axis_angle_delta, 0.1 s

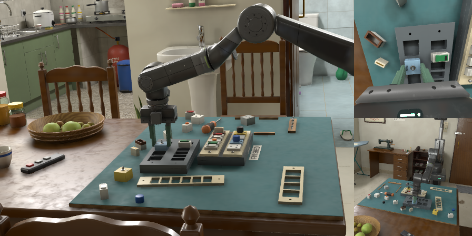R 792 -141 62, 0 -5 -100, -100 1 0, 39. Base. Camera 413 1401 573, 20 -94 -26, -98 -19 -7

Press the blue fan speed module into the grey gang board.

position: 0.0 0.0 -0.3; rotation: 0.73 0.68 0.00 0.4; gripper: 5.6
base: 0.0 0.0 0.0
